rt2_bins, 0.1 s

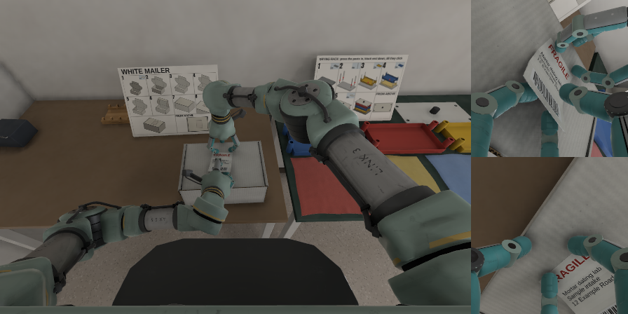R 606 47 136, 7 1 -100, -99 -15 -7, 41, tips 0 -29 146, 25 15 147, -25 14 147. L 489 53 149, 86 -5 -50, 50 -3 87, 24, tips 0 20 146, 18 -10 147, -17 -10 147. Base. Head 0 52. Camera 102 1 722, 61 0 -79, 0 -100 0

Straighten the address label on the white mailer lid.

0 128 128 128 128 128 128 179 128 128 128 128 128 128 128 128 128 128 128 128 128 128 128 229 128 124 128 124 130 128 130 129 128 128 128 128 128 128
